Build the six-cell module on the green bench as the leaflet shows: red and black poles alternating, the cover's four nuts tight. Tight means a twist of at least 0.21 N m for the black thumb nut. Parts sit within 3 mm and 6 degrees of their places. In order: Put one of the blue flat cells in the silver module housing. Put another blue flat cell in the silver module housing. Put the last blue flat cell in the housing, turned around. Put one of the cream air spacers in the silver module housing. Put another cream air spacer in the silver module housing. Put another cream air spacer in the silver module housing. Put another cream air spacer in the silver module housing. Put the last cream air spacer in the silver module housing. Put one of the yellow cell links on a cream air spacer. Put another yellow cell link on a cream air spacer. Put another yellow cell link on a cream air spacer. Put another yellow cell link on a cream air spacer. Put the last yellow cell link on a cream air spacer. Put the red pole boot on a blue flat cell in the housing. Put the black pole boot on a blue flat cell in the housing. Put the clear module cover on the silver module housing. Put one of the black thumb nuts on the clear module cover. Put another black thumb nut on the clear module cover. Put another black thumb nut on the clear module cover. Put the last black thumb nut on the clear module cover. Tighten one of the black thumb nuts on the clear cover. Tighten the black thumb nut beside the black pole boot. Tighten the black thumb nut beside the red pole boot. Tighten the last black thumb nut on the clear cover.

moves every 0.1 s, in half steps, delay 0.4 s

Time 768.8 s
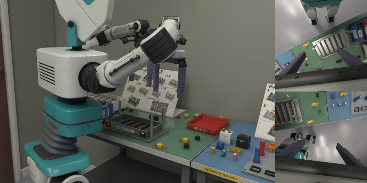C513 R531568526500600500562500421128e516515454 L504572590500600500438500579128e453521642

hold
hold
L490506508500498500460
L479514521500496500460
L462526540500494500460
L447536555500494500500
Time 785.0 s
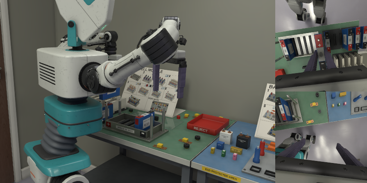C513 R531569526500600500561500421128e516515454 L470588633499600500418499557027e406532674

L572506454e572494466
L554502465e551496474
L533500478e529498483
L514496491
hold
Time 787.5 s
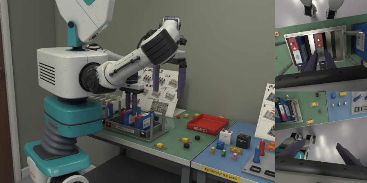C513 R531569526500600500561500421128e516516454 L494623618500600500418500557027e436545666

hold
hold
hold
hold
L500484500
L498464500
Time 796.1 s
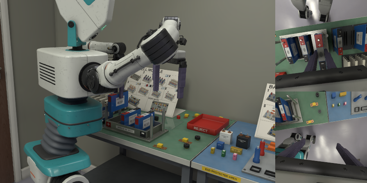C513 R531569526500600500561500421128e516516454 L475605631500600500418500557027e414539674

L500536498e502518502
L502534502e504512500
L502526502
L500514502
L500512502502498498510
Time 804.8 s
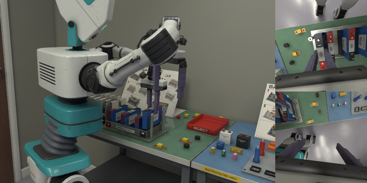C513 R531569526500600500561500421128e516516454 L522615599500600500418500557027e460542642

L498512500500500500510
L500506500500500500508
hold
hold
hold
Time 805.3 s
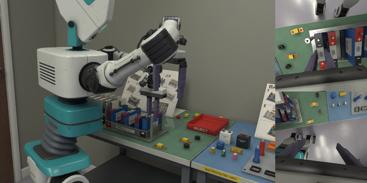C513 R531569526500600500561500421128e516515454 L522623599500600500418500557027e461545642

hold
L498500498
hold
hold
hold
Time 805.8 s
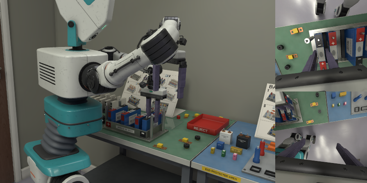C513 R531569526500600500561500421128e516516454 L522624599500600500418500557035e461546641

L500484500
L500464502
L496438504e490460504
L486422509500500500503
L461432526
L434458543
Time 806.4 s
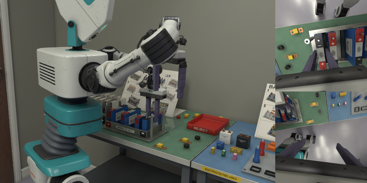C513 R531569526500600500561500421128e516516454 L521621598500600500418500557035e461544642

L420482554
L415500558
L413508558
L413510558
L413508558
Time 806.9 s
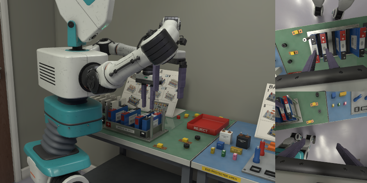C513 R531569526500600500561500421128e516516454 L511606605501600500418501557038e449534653

L413508558e410502546
L413508558e406506541
L413510558e402512535
L413510558e393512529
L413508558e393514519
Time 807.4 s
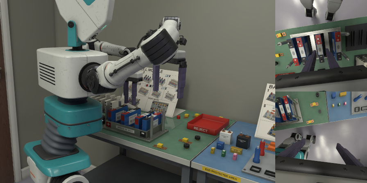C513 R531569526500600500561500421128e516516454 L487607621501600500418501557038e425535669

L413508558e388520511
L413508558e388522501
L415508556e389520491
L415508556
L413508558
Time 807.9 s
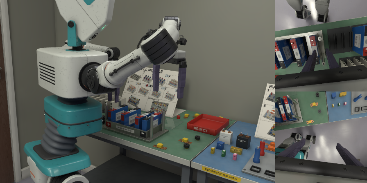C513 R531569526500600500561500421128e516516454 L463609637501600500418501558038e395540676

L415506558
L417506556
L422506552
L442506539
L463504526
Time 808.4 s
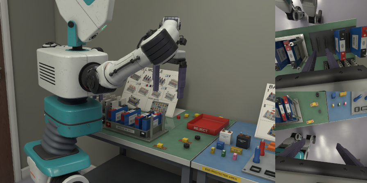C513 R531569526500600500561500421128e516516454 L437611655501600500418501557038e363548670

L483502513
hold
hold
hold
hold
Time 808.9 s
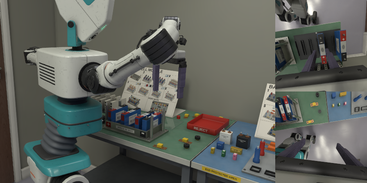C513 R531569526500600500561500421128e516516454 L423613664501600500418501557038e348553661

L502512500500498500500
L502526502
L502538502
L500546500
L500540500
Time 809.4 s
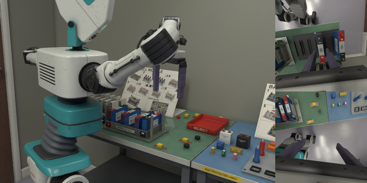C513 R531569526500600500561500421128e516516454 L423613664500600500418500557038e349553661

L500528500500500500500
L500518500
L500510500
L500506500
hold
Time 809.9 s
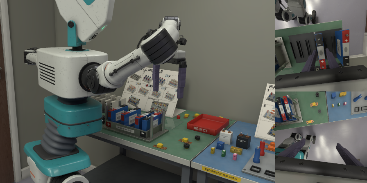C513 R531569526500600500561500421128e516516454 L424624664500600500418500557038e349553662

hold
L500498500500500500462
hold
L500500500
hold
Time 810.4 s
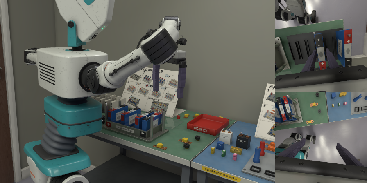C513 R531569526500600500561500421128e516516454 L424626664500600500418500557038e349553662

hold
hold
hold
hold
L500486500
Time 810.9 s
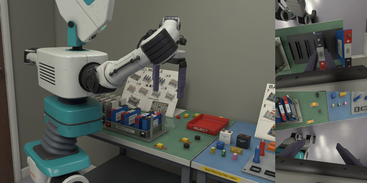C513 R531569526500600500561500421128e516516454 L424625664500600500418500557027e349553662

L500466500
L502436500
L502410500
L502398500
L502400500
L502408500
L504418498
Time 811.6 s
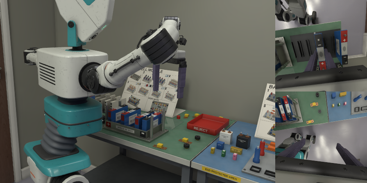C513 R531569526500600500561500421128e516516454 L424611664500600499418500557027e349552662

L521430487
L545442472e551464528
L570466457
L585486446
L591498438
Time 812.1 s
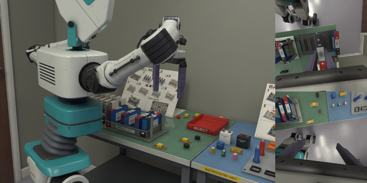C513 R531569526500600500561500421128e516516454 L425590663500600500418500557027e355548666

L591500438
L591500438e603458513
L593498439
L593498439
L593498439
